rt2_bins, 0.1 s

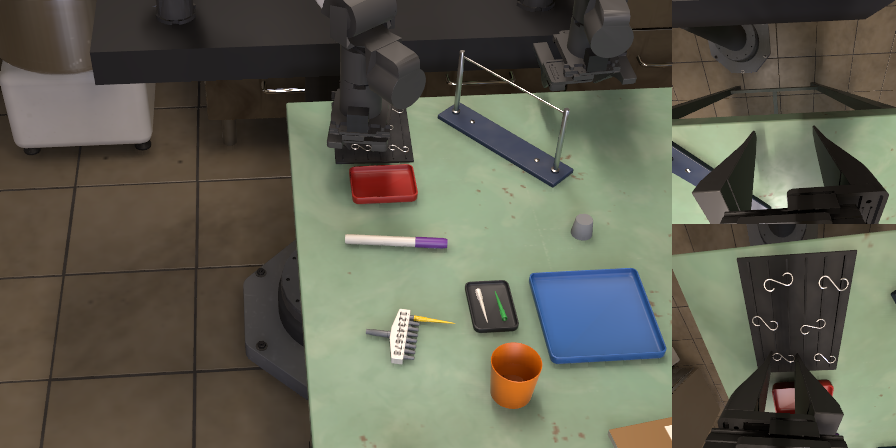R 421 -27 16, 5 0 -100, 18 98 0, 29. L 308 299 31, -4 2 -100, -5 100 3, 75. Camera 1648 -173 1043, -72 6 -69, 8 100 1

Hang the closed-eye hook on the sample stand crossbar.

0 128 128 131 128 129 127 160 128 128 128 128 128 128 0
